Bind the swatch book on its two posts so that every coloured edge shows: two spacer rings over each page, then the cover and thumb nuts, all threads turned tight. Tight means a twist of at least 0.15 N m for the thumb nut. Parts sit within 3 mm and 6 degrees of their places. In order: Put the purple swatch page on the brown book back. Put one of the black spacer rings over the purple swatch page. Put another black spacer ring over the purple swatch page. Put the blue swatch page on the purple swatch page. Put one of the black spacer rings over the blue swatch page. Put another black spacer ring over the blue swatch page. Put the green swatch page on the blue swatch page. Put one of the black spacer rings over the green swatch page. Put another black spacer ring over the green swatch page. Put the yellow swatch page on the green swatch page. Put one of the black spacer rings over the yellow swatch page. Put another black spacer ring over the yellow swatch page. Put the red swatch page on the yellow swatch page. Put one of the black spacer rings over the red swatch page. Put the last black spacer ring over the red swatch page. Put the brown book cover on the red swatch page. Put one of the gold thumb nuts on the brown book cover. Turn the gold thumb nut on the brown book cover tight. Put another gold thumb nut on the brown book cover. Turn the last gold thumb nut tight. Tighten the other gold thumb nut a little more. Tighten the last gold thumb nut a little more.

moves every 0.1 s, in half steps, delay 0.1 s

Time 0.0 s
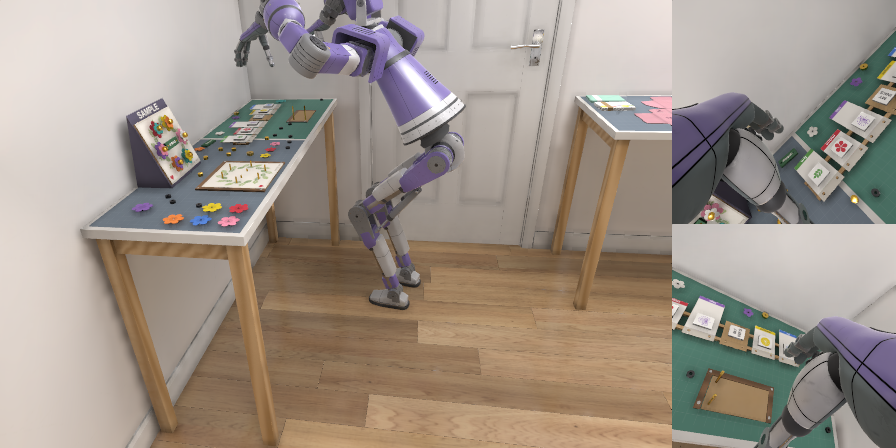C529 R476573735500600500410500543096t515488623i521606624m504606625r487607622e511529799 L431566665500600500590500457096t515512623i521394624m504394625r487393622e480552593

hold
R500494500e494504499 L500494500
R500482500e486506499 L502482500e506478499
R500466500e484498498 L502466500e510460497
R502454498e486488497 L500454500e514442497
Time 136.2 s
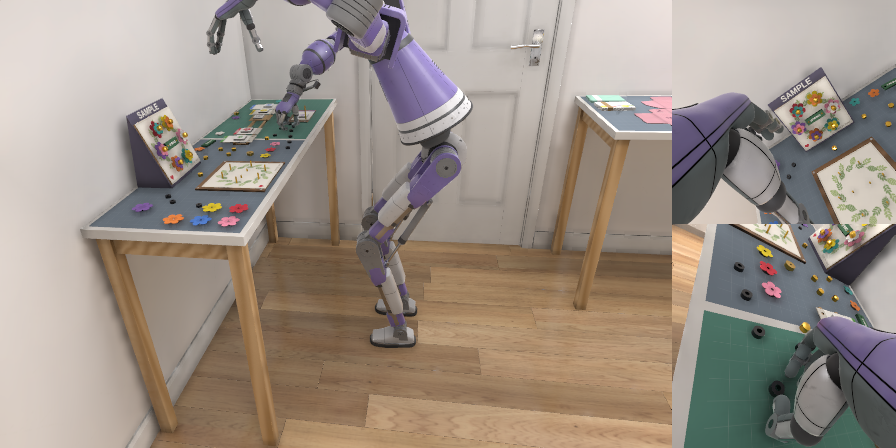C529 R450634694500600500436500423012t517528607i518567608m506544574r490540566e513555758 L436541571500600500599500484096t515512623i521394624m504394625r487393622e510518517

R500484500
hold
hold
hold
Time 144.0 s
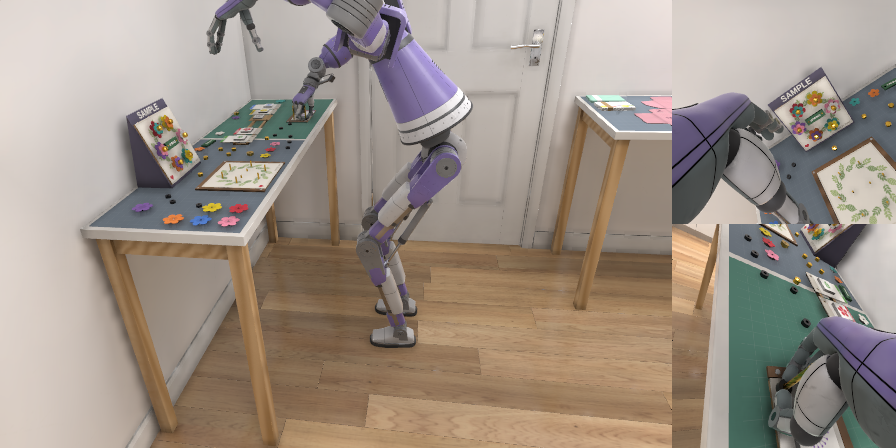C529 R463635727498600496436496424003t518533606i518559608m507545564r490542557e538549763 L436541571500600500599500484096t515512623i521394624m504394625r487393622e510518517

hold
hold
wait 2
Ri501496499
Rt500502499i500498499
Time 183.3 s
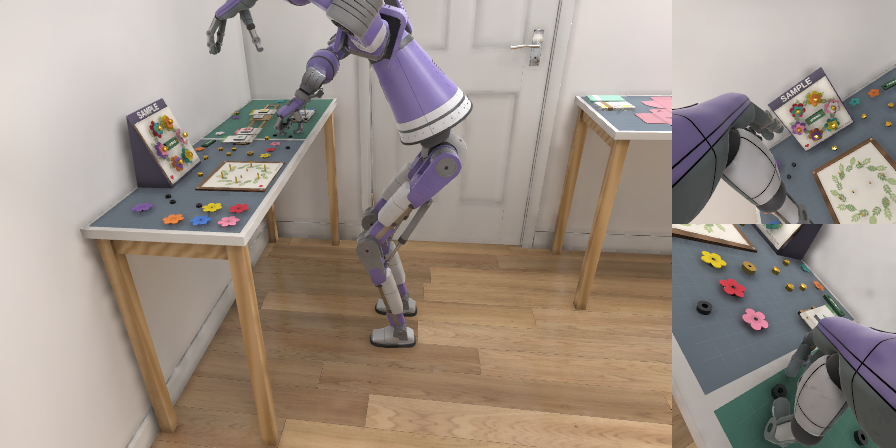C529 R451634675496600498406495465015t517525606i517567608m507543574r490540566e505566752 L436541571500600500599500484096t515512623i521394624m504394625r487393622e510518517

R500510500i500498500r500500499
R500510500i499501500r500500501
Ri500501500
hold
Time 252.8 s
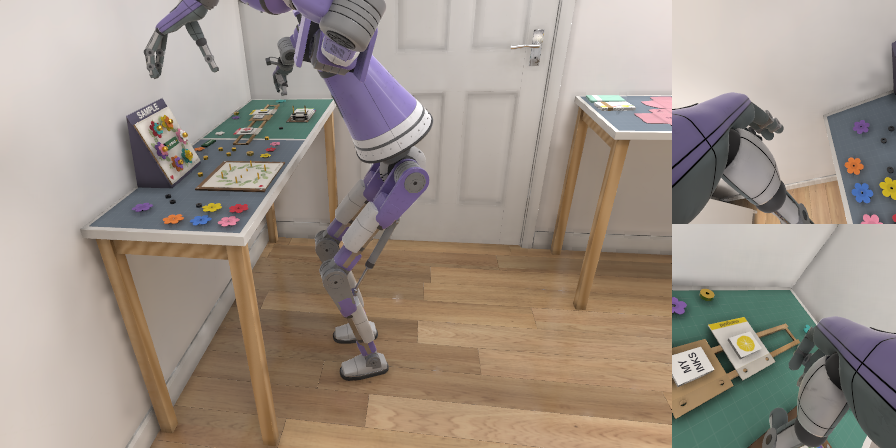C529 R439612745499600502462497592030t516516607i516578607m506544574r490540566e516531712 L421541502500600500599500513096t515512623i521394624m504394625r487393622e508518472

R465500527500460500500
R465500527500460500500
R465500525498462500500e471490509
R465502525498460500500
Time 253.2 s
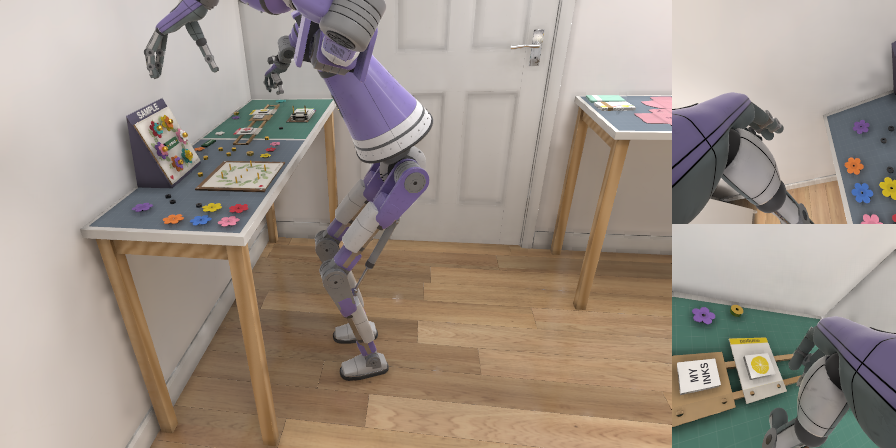C529 R430612751499600502434498575030t516516607i516578607m506544574r490540566e511529714 L421541502500600500599500513096t515512623i521394624m504394625r487393622e508518472

R465504527500460500500
R465510527500460500500
R467514525500462500500e467526513
R469520525500460500500
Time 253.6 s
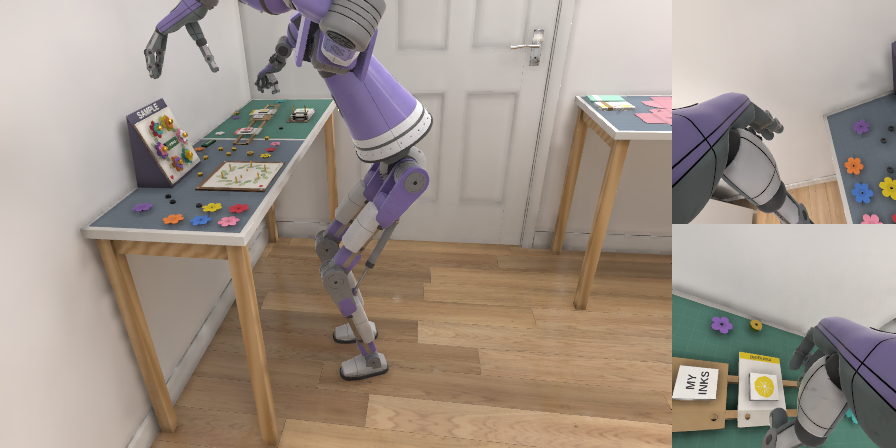C529 R423614757500600500415500553030t516516607i516578607m506544574r490540566e502527716 L421541502500600500599500513096t515512623i521394624m504394625r487393622e508518472

R474526519500460500500
R478534516500458500500
R483538510500458498500
R487542507502464498500
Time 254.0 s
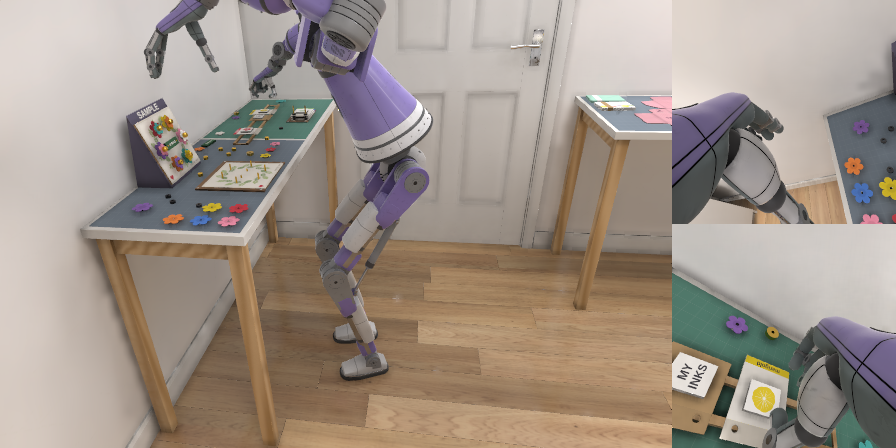C529 R417620761500600499404500527030t516516607i516578607m506544574r490540566e498540719 L421541502500600500599500513096t515512623i521394624m504394625r487393622e508518472

R492546503502474500500
R496538504502486500500
R500518502500494500500
R502506500
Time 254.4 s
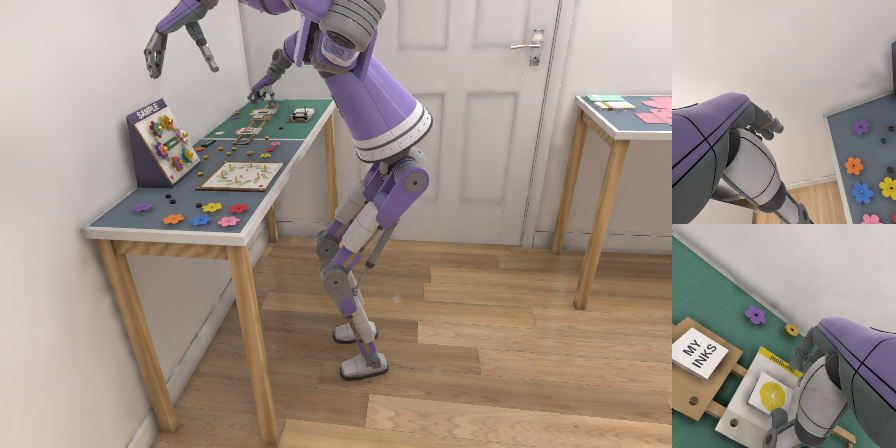C529 R416628761500600500401500511030t516516607i516578607m506544574r490540566e491548719 L421541502500600500599500513096t515512623i521394624m504394625r487393622e508518472

hold
R500500500
R500506500
R500518498
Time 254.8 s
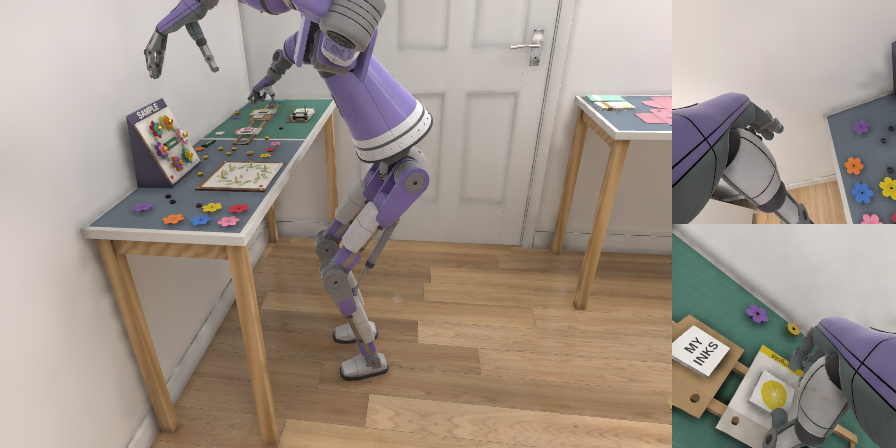C529 R416628761500600500401500510030t516516607i516578607m506544574r490540566e491548719 L421541502500600500599500513096t515512623i521394624m504394625r487393622e508518472

R500526498
R500528498
R500522500
hold
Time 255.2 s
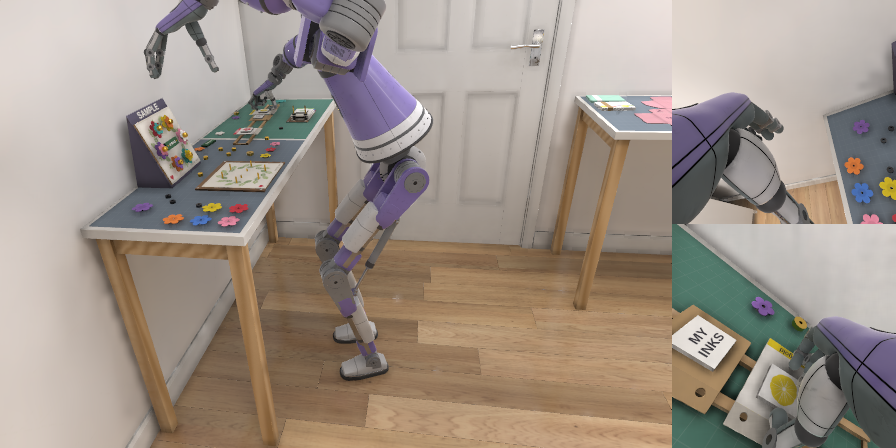C529 R416633761500600499401500510030t516516607i516578607m506544574r490540566e489550719 L421541502500600500599500513096t515512623i521394624m504394625r487393622e508518472

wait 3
R500502500
R500504500
R500504500
R500500500
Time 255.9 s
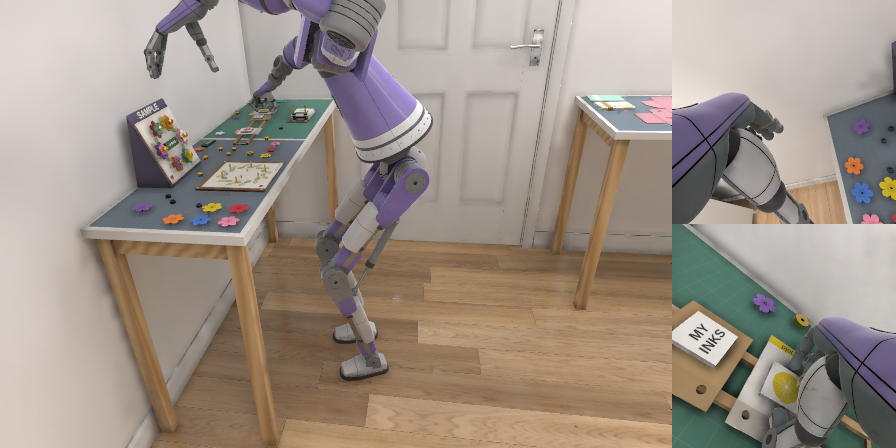C529 R416634761500600499401500511030t516516607i516578607m506544574r490540566e488550719 L421541502500600500599500513096t515512623i521394624m504394625r487393622e508518472

hold
hold
hold
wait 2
Rt500505499i500495500
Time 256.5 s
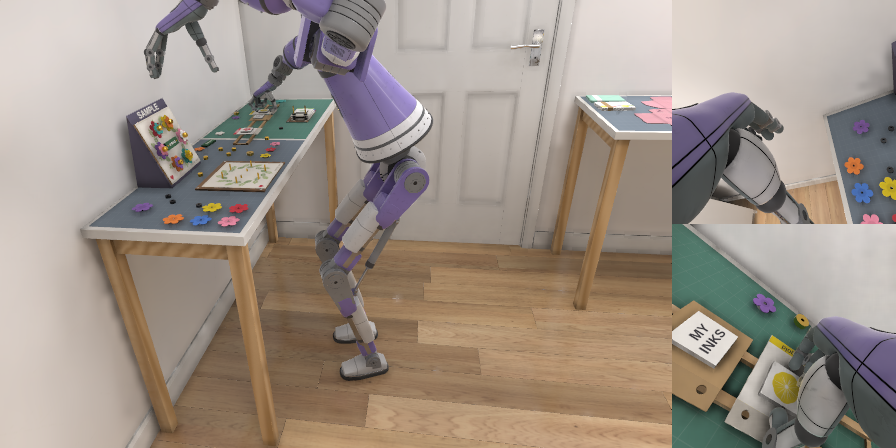C529 R416634761500600500401500510030t516516607i516578607m506544574r490540566e488550719 L421541502500600500599500513096t515512623i521394624m504394625r487393622e508518472

hold
Rt501505500
Rt501503500i501495500
Rt500501500i500498500
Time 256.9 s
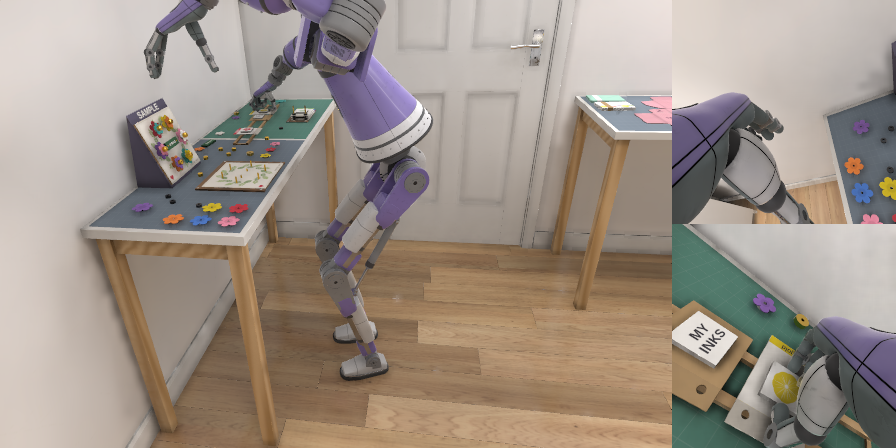C529 R416634761500600500401500510023t516520606i516574607m506544574r490540566e488550719 L421541502500600500599500513096t515512623i521394624m504394625r487393622e508518472

Rt499500500m500500499r500500499
Rt500502499i501497499m500500497r500500497
Rt501505499i501495498
Rm500500497r500500497
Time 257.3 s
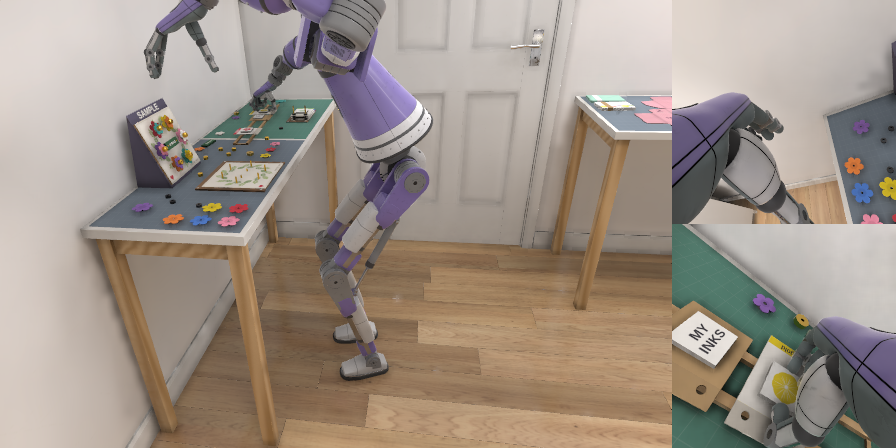C529 R416634761500600500401500510022t516521606i517572607m506544572r490540564e488550719 L421541502500600500599500513096t515512623i521394624m504394625r487393622e508518472

Rt501506499i501493499m500500497r500500497
Rm500500497
Rt500507498m500500497r500500497
Rm500500497r500501497
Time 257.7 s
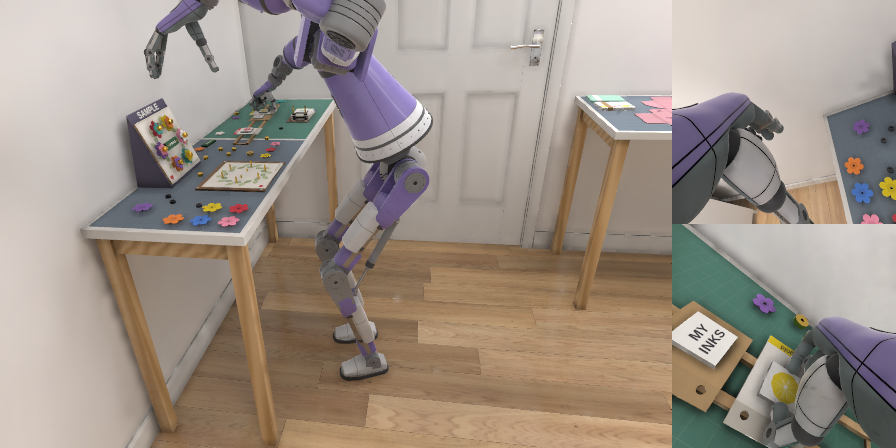C529 R416634761500600500401500510021t517521607i517571608m506544569r490540561e488550719 L421541502500600500599500513096t515512623i521394624m504394625r487393622e508518472

R500500500m500500497
R500496500m500500497r500501498
R500492500
R500488500m500501498r500501498
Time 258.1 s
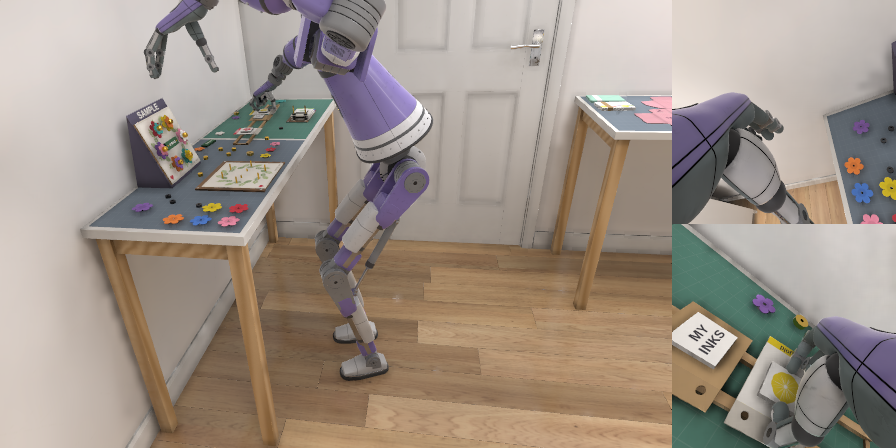C529 R416634761500600500401500510021t516521606i517572608m506544565r490541558e489550719 L421541502500600500599500513096t515512623i521394624m504394625r487393622e508518472

R500484498
R500478500
R500470500500510500500
R502456498500524500500
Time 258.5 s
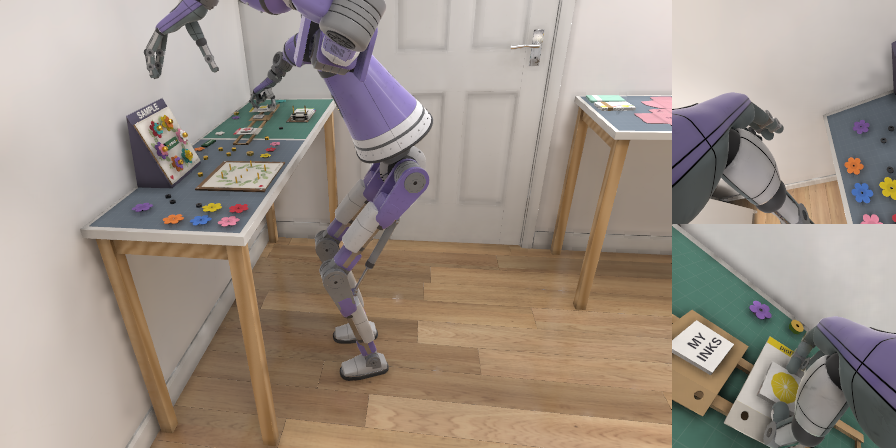C529 R416630761500600500401500511022t516521606i517572608m506545563r490542556e490549719 L421541502500600500599500513096t515512623i521394624m504394625r487393622e508518472

R504446496500536500500
R508444497500540500500
R511446495500540500500
R515446491498540500500
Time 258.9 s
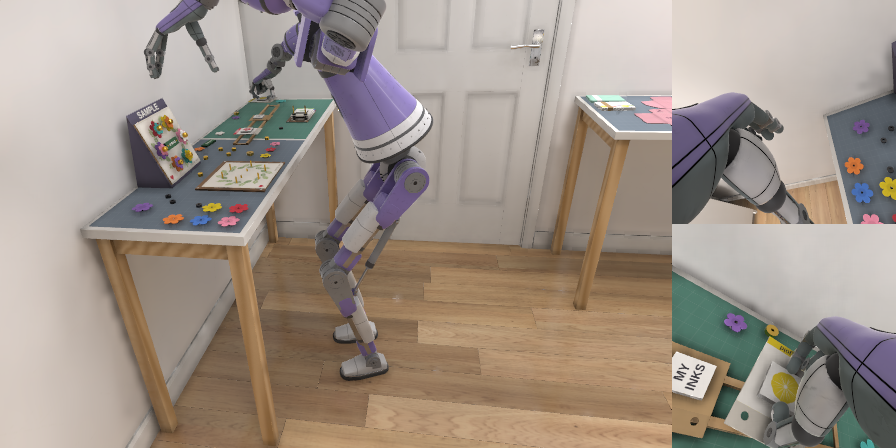C529 R417619761500600500407500536022t516521606i517572608m506545563r490542556e495539719 L421541502500600500599500513096t515512623i521394624m504394625r487393622e508518472

R521452488498540500500
R530456485498540500500e518434484
R536462482500540502500e526446481
R542470482500540502500
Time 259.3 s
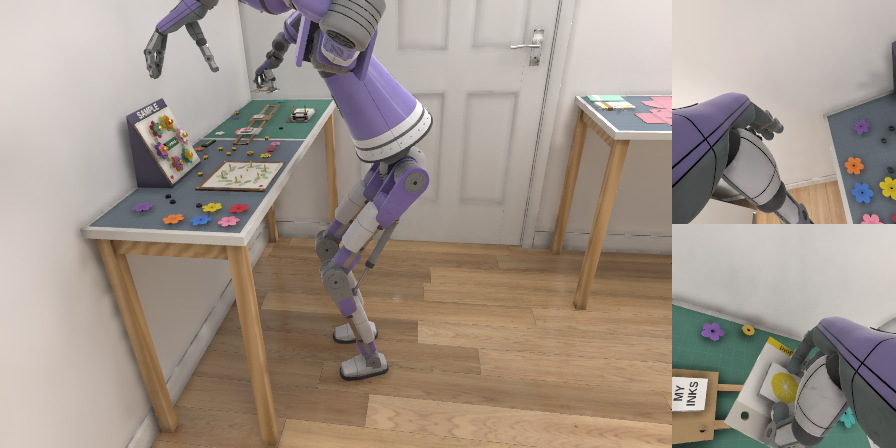C529 R422608758500600500420500560022t516521606i517572608m506545563r490542556e498524716 L421541502500600500599500513096t515512623i521394624m504394625r487393622e508518472

R548480481498540500500
R550484481498540500500
R550492479500540500500
R551496477500540500500
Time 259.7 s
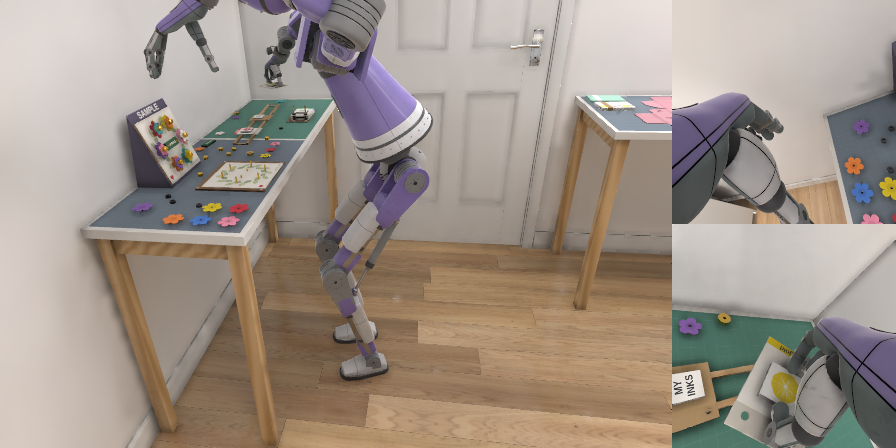C529 R432604754500600500441500580022t516521606i517572608m506545563r490542556e506517712 L421541502500600500599500513096t515512623i521394624m504394625r487393622e508518472

R553500477500542500500
R553504477498542500500
R551508477498540500500
R551512477498540498500
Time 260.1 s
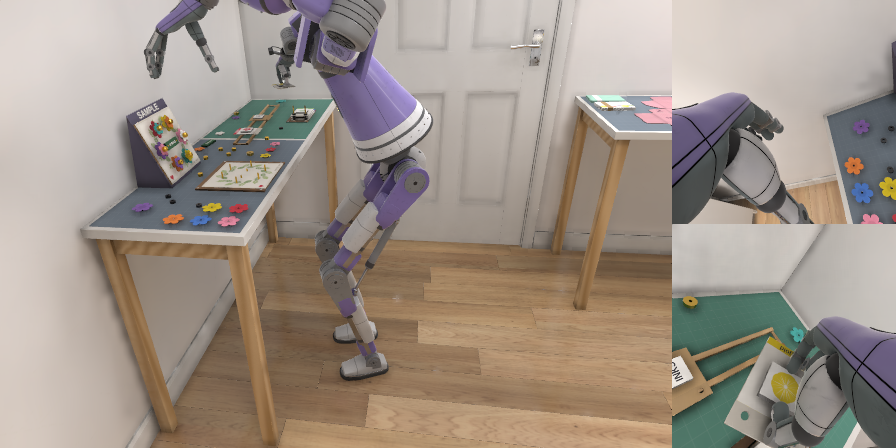C529 R443604749499600500467500594022t516521606i517572608m506545563r490542556e513517710 L421541502500600500599500513096t515512623i521394624m504394625r487393622e508518472

R551516477500540498500e517508496
R548520479500538498500e514512499
R546524481500538500500
R542530482500540500500
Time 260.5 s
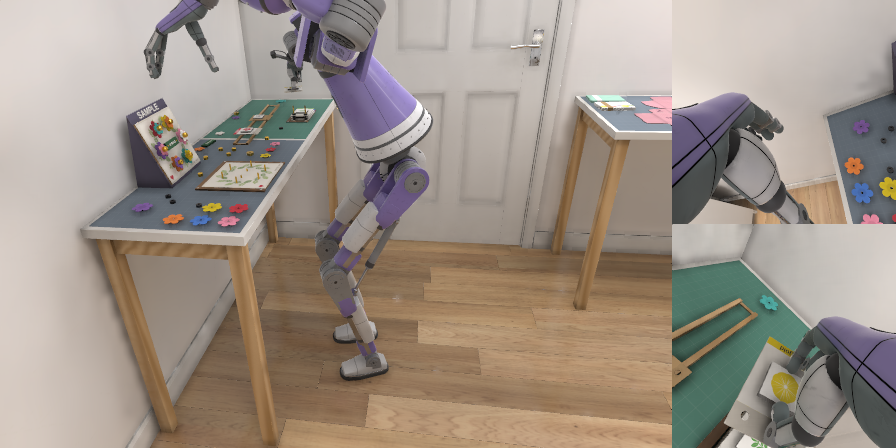C529 R454608745500600500495500600022t516521606i517572608m506545563r490542556e517518708 L421541502500600500599500513096t515512623i521394624m504394625r487393622e508518472

R534538483498534500500
R525544489498522498500t501506499i500493497m500500499r500501500
R515538493500512498500
hold
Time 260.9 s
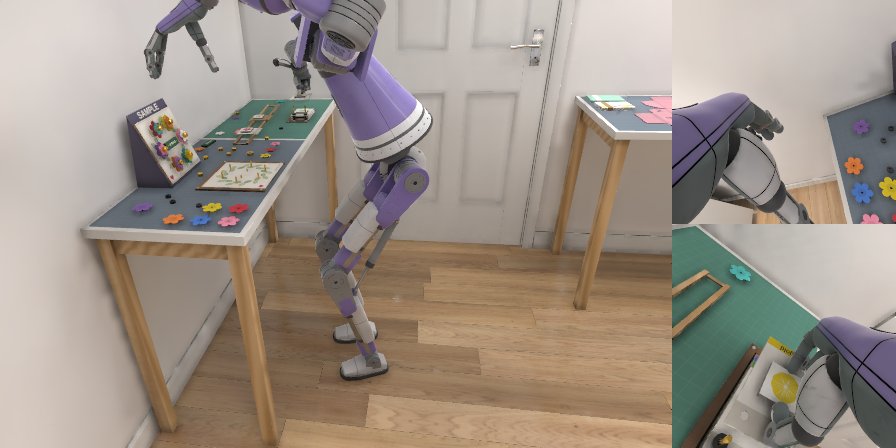C529 R460616742500600500516500599022t517521607i517571608m506545563r490543556e516521710 L421541502500600500599500513096t515512623i521394624m504394625r487393622e508518472

R500504500
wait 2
R500502498
R499504494500500502500
R499504490502498504500
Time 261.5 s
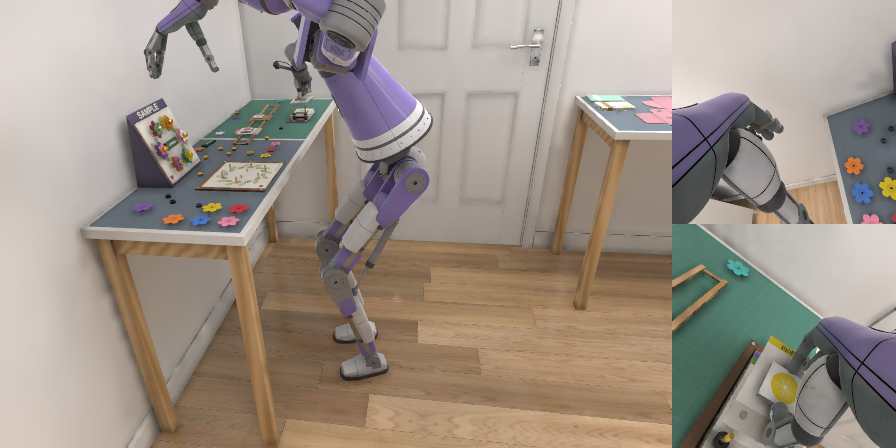C529 R461617742500600500517500599022t517521607i517571608m506545563r490543556e515522711 L421541502500600500599500513096t515512623i521394624m504394625r487393622e508518472

R497504488502498504500
R497506488502498504500
R497506490502498504500
R499506490502498504500
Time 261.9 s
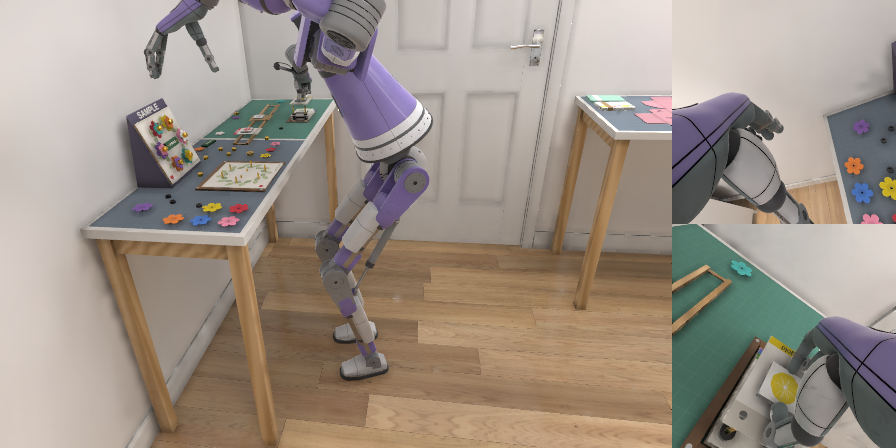C529 R460618739497600501516499599022t517521607i517571608m506545563r490543556e515523711 L421541502500600500599500513096t515512623i521394624m504394625r487393622e508518472

hold
R500504496
R502506500
R502506502
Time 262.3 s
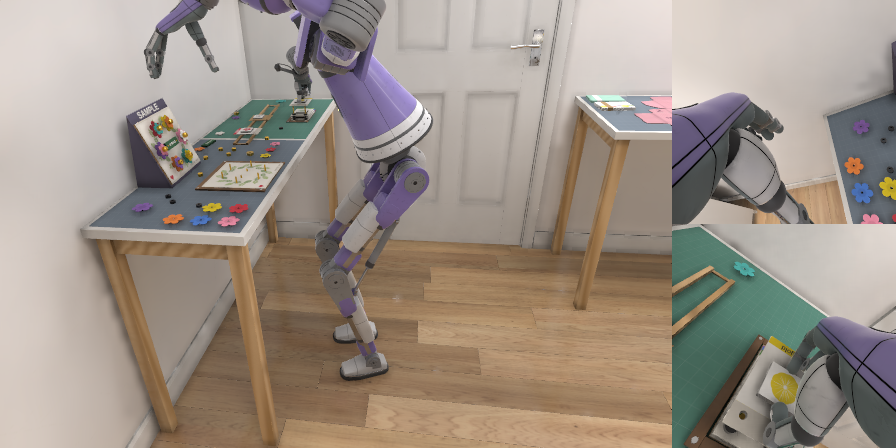C529 R460619738495600502515499599022t517521607i517571608m506545563r490543556e516523711 L421541502500600500599500513096t515512623i521394624m504394625r487393622e508518472

R502504502
R502504500
R502506500
R500506500
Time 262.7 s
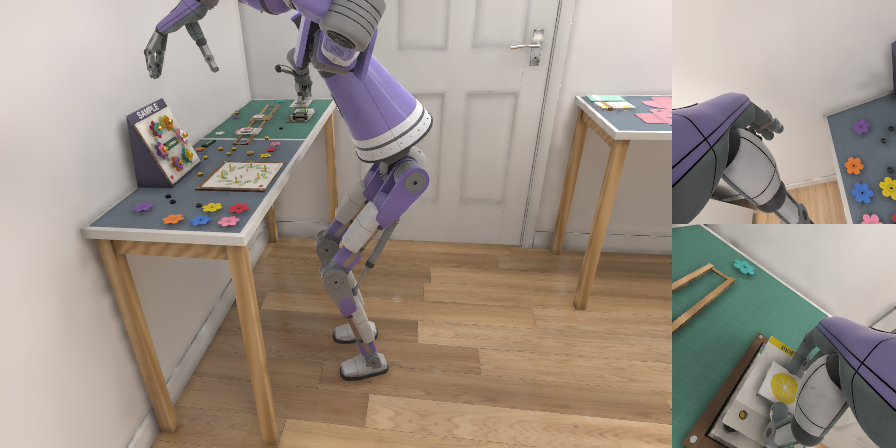C529 R460620738495600502515499599022t517521607i517571608m506545563r490543556e516524711 L421541502500600500599500513096t515512623i521394624m504394625r487393622e508518472

R500508500
R500510500
R500510500
R500512500
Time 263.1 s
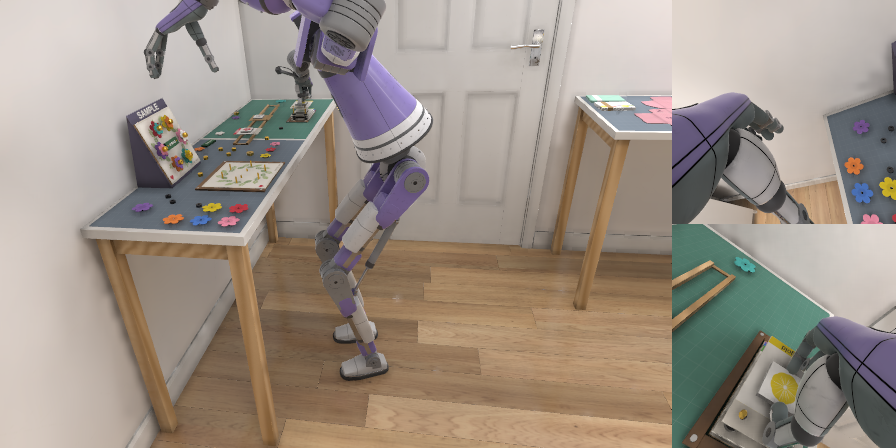C529 R460622738495600502515499599022t517521607i517571608m506545563r490543556e515524712 L421541502500600500599500513096t515512623i521394624m504394625r487393622e508518472

R500512500
R500512500
R500512500
R500512500
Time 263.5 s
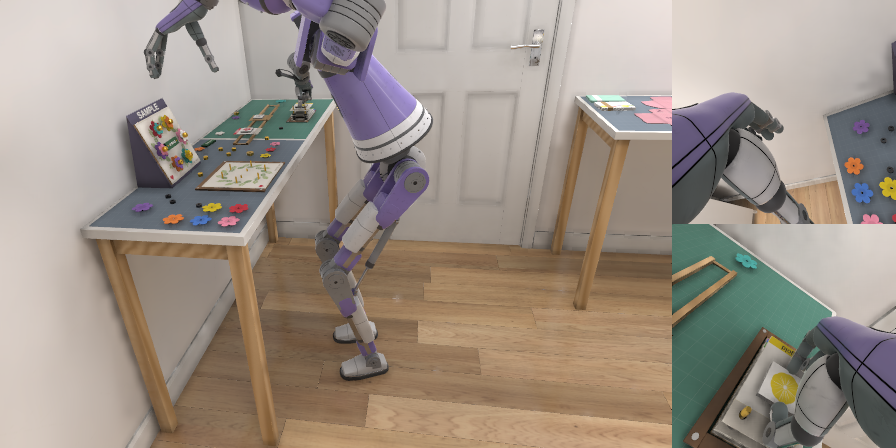C529 R460625738495600502515499599022t517521607i517571608m506545563r490543556e514526712 L421541502500600500599500513096t515512623i521394624m504394625r487393622e508518472

R500512500t499507498i501494498
R500510500
R500512500
R500512500
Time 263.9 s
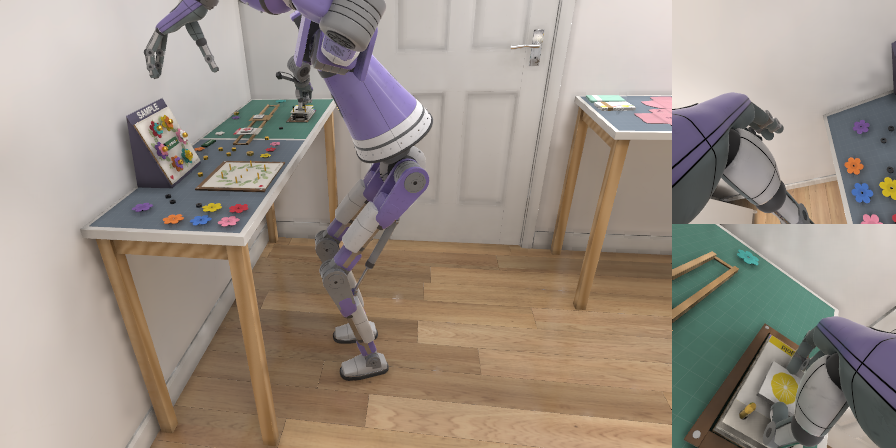C529 R460627738495600502515499599022t517521607i517571608m506545563r490543556e512527713 L421541502500600500599500513096t515512623i521394624m504394625r487393622e508518472

R500510500
R500500500
R500498500
hold
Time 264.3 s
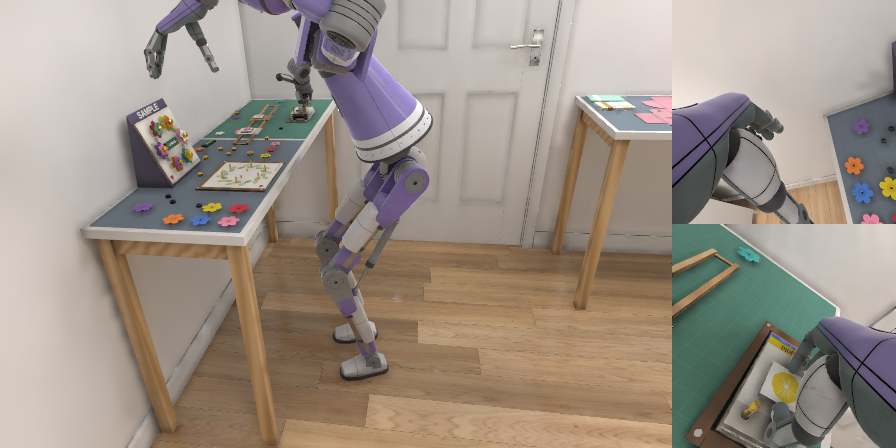C529 R460628738495600502515499599022t516521607i517572607m506545563r490543556e512527714 L421541502500600500599500513096t515512623i521394624m504394625r487393622e508518472

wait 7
Rt500503499i500497499
Rt500500499i500499500
Rt500499500i500501500
Rt500498500i500502500
Rt500497501i500502500
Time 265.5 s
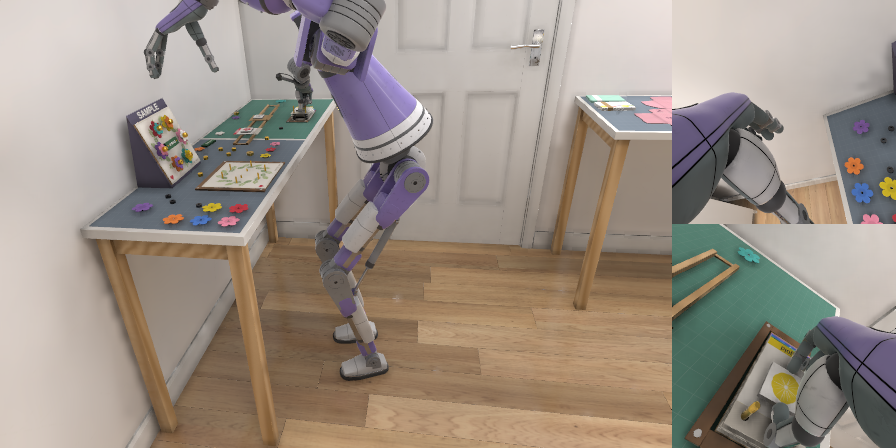C529 R460628738495600502515499599023t516521606i517572608m506545563r490543556e512527713 L421541502500600500599500513096t515512623i521394624m504394625r487393622e508518472

Rt498497500i499503500
Rt499497500i499503500m500500501
Rt500499500m500499505r500498504
Rm500498507r500499505
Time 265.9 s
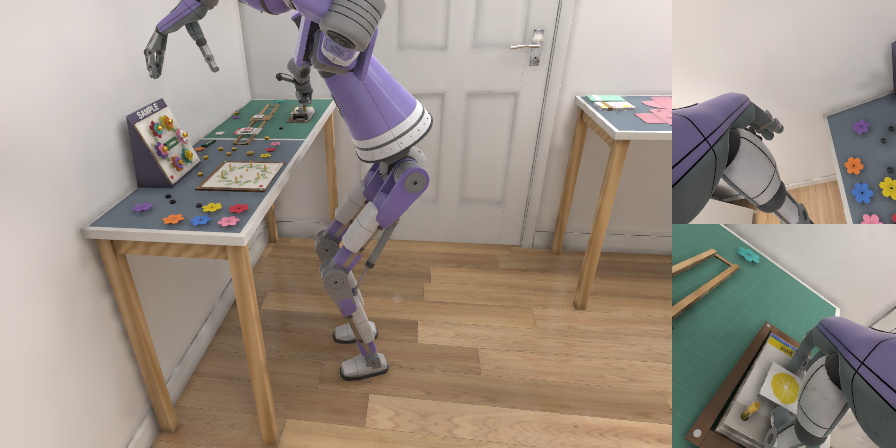C529 R460628738495600502515499599028t515517607i516576608m506545563r490543556e512527713 L421541502500600500599500513096t515512623i521394624m504394625r487393622e508518472

Rt501500500m500498508r500499505
Rm500500506r500499505
R500498500m500501504r500499505
R500486500
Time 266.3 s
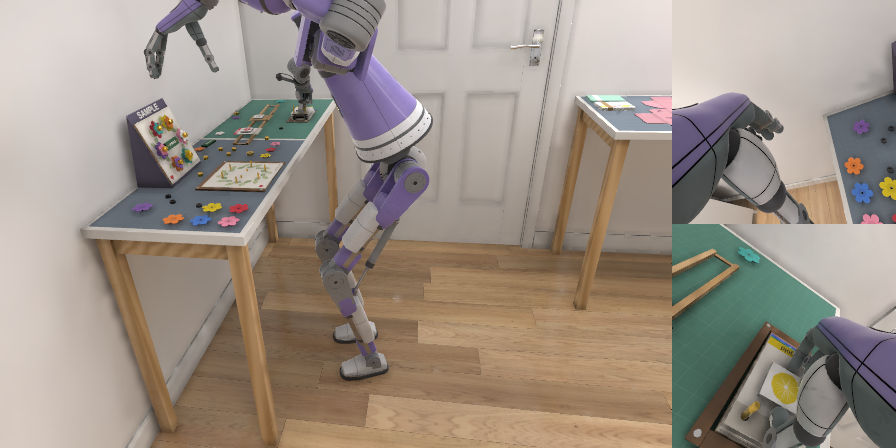C529 R460628738495600502515499599028t516517607i516577608m506543572r490541562e512527713 L421541502500600500599500513096t515512623i521394624m504394625r487393622e508518472

R500466500
R494444499m500500501
R480428496
R455434491502502498500
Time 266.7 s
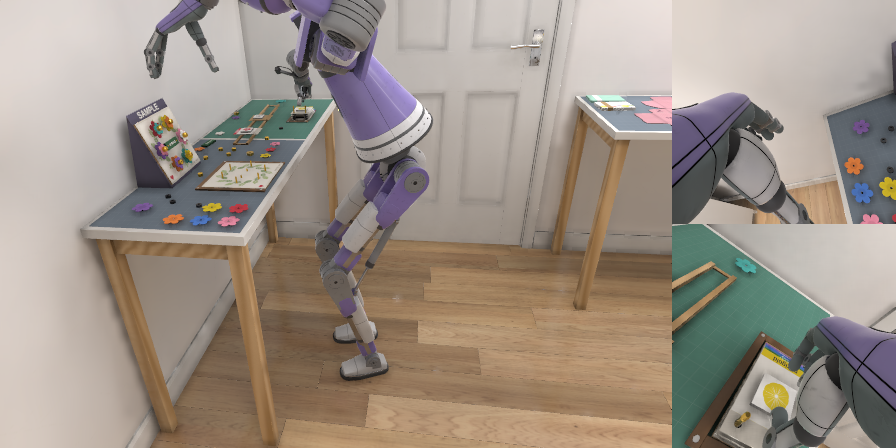C529 R459620738495600502515499599028t516517607i516577608m506544574r490541566e514524712 L421541502500600500599500513096t515512623i521394624m504394625r487393622e508518472

R425460486
R415484467500500496500
R428496442500500496500
R454500419e446534521
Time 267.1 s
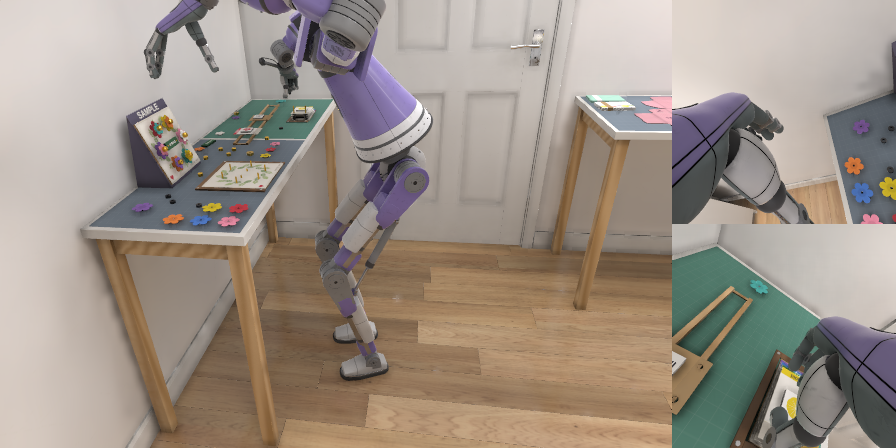C529 R445612733497600503516498599028t516517607i516577608m506544574r490541566e508524714 L421541502500600500599500513096t515512623i521394624m504394625r487393622e508518472

R482502404502502498500e454534515
R498510401
R506524404500500498500
R508546420500500496500
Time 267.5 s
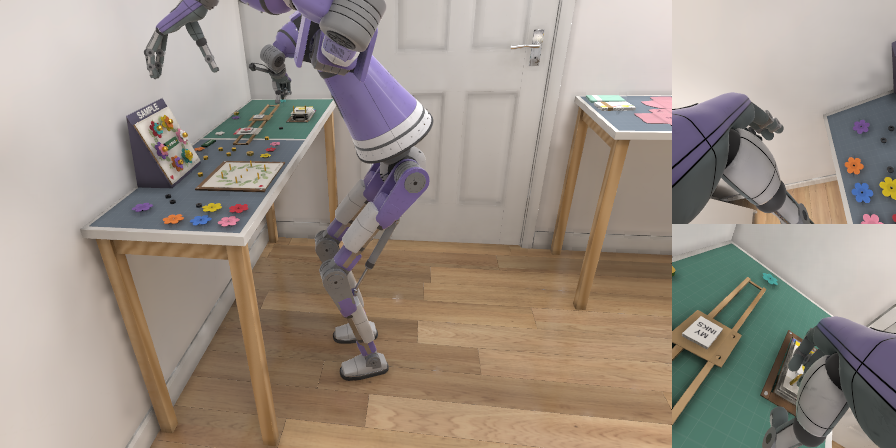C529 R442613714498600504517496599028t516517607i516577608m506544574r490541566e497530718 L421541502500600500599500513096t515512623i521394624m504394625r487393622e508518472

R508568439500502496500
R506574462
R502564482500500498500
R501546494
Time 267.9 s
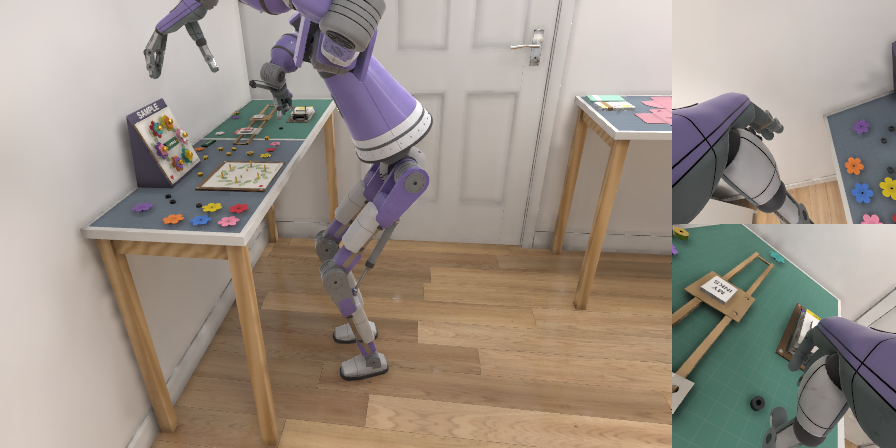C529 R443626702500600505517495598028t516517607i516577608m506544574r490541566e483538720 L421541502500600500599500513096t515512623i521394624m504394625r487393622e508518472

R500520498
hold
hold
hold
R498504502t501506499i501494500
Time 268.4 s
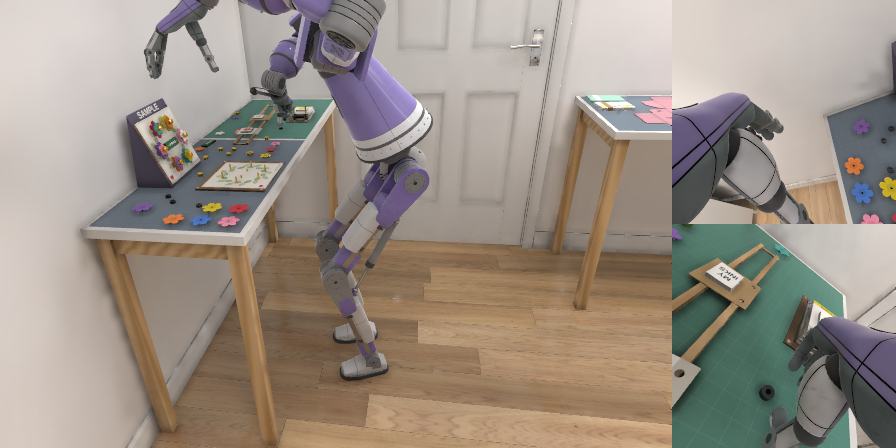C529 R443630702501600505517495598028t516517607i516577608m506544574r490541566e478541719 L421541502500600500599500513096t515512623i521394624m504394625r487393622e508518472

R494508501i501490500
R492510501i501495500
R494508501t500502500i500495500
R496508500i500498500
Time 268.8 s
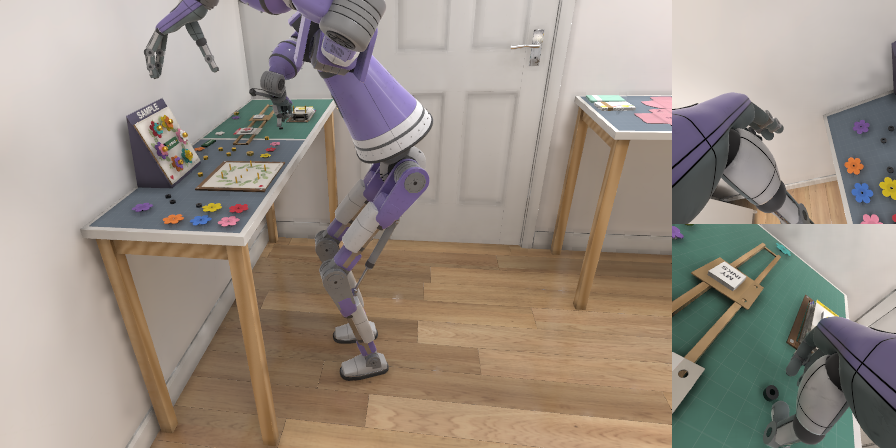C529 R442632702501600505517495598019t517522606i517569608m506544574r490541566e477542719 L421541502500600500599500513096t515512623i521394624m504394625r487393622e508518472

R496510500t500501500
R496512500t500503500
R498510502t500502500
R498510500t500502500i500497499m500500499r500500499
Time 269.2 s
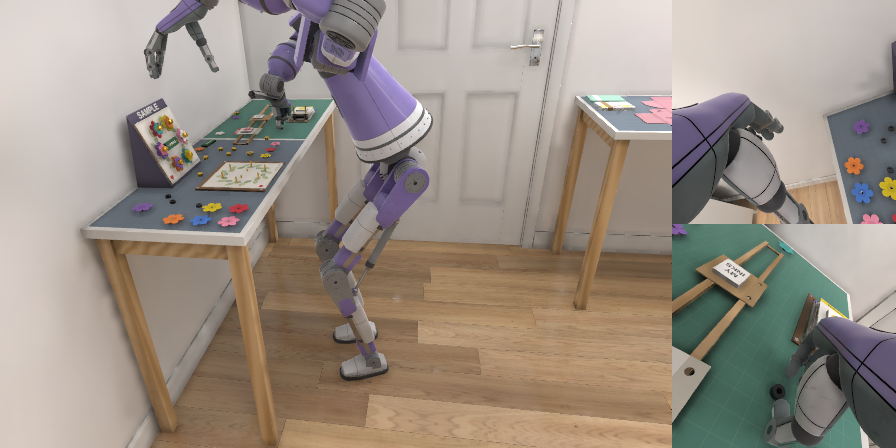C529 R441634702501600505517495598016t517524606i517567608m506544574r490541566e476543719 L421541502500600500599500513096t515512623i521394624m504394625r487393622e508518472

R498510500i500499500m500500501r500499500
R500512500t500501500i500498500m500500501
R500510500t501501500i500501500m500500501r500500501
R500506500i500501500
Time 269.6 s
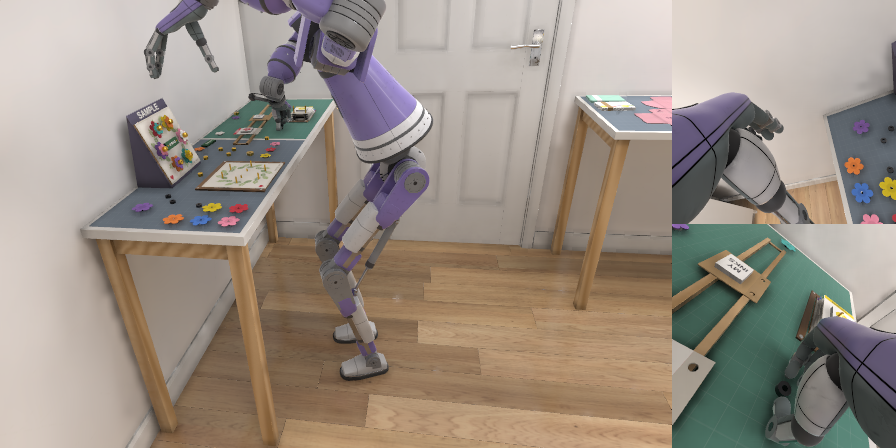C529 R441636702501600505517495598013t517526606i517566608m506543574r490540566e474545719 L421541502500600500599500513096t515512623i521394624m504394625r487393622e508518472

hold
hold
Rt500504500i500495500
hold
Ri501495500
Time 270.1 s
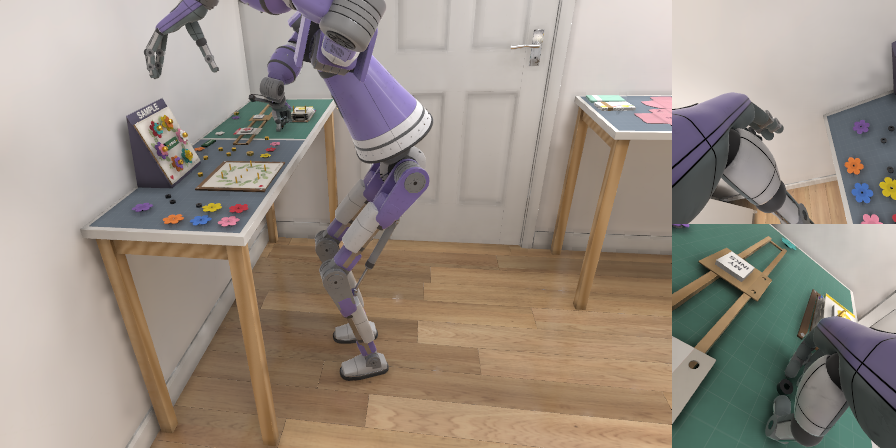C529 R441637702501600505517495598012t517527606i517566608m506543575r490540566e474545719 L421541502500600500599500513096t515512623i521394624m504394625r487393622e508518472

Rt501503501i501495500
Ri501495500
Ri500495500
Rt500499499i500499499m500500499
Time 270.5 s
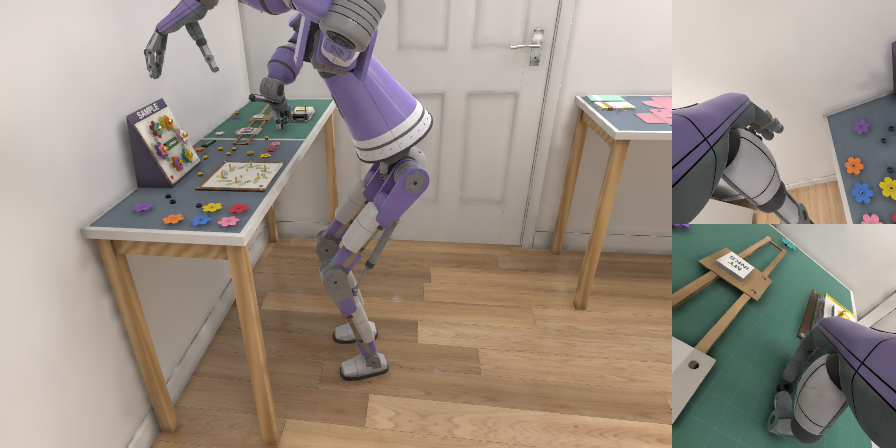C529 R441637702501600505517495598005t517532606i519560608m506543575r490540566e474545719 L421541502500600500599500513096t515512623i521394624m504394625r487393622e508518472

Rt500502498i500498498m500500497r500500497
hold
Rt501504499i501497499m500500497r500500497
Ri501496499m500500497r500500497
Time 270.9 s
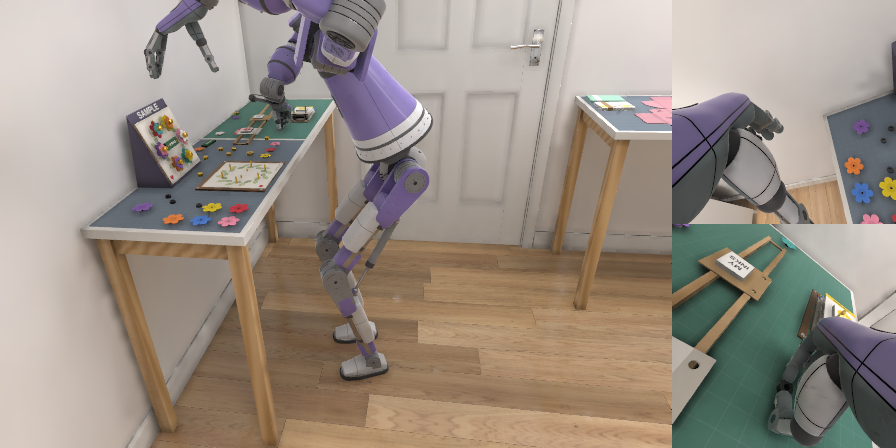C529 R441637702501600505517495598004t517532605i518559607m506544573r490540565e474545719 L421541502500600500599500513096t515512623i521394624m504394625r487393622e508518472

Rm500500497r500500497
Rt500502499m500500497r500500497
hold
Rm500500497r500501498
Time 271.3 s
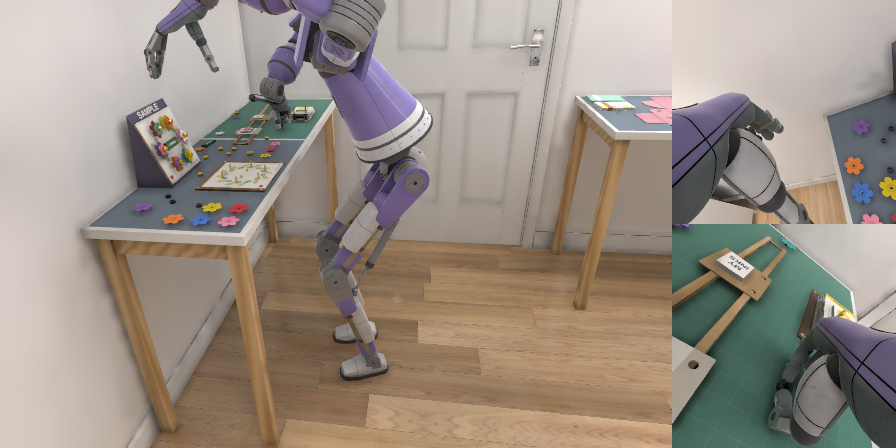C529 R441637702501600505517495598003t518533606i519559608m506544568r490541560e474545719 L421541502500600500599500513096t515512623i521394624m504394625r487393622e508518472

R500500500
R500496500
R500492500m500501498r500501498
R500488500
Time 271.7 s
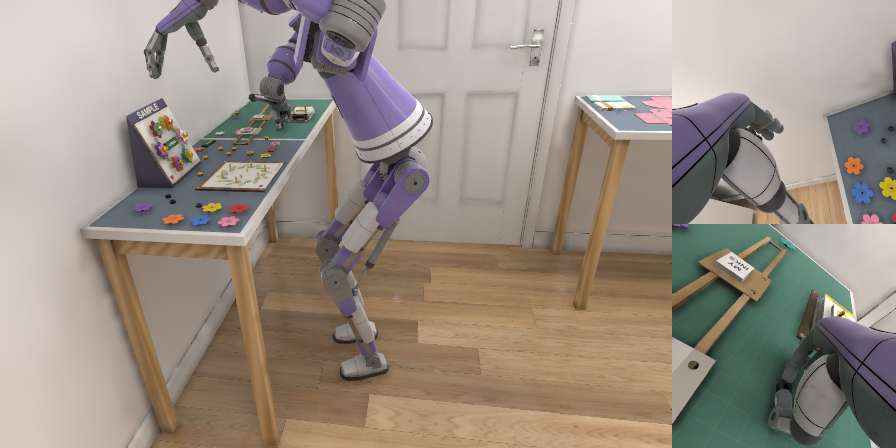C529 R441636702501600505517495598003t518533606i519559608m506544566r490542558e474545719 L421541502500600500599500513096t515512623i521394624m504394625r487393622e508518472

R500484502
R500480502
R500460500500508500500
R504428502500520500500
